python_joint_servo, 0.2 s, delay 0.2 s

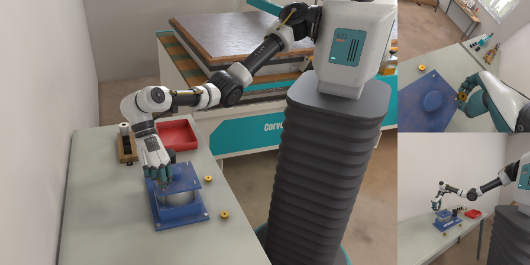R joints 47 24 59 53 -95 -66, 579 -349 161, 0 0 -100, 49 87 0, 16, tips 15 32 123, 25 63 125, 5 63 125, -10 43 56, -22 42 51. Torso joints 457. Base. Camera 1114 103 754, -72 -44 -53, -52 86 -1
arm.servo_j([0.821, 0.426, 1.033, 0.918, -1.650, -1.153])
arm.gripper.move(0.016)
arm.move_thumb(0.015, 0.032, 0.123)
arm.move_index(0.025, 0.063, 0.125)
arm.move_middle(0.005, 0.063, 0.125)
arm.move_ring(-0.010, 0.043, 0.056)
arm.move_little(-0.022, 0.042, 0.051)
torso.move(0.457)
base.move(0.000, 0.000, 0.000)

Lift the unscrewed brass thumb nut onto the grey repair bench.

arm.servo_j([0.679, 0.565, 1.182, 0.962, -1.496, -0.862])
arm.gripper.move(0.002)
arm.move_thumb(0.019, 0.061, 0.111)
arm.move_index(0.022, 0.048, 0.120)
arm.move_middle(0.005, 0.048, 0.118)
arm.move_little(-0.022, 0.041, 0.052)
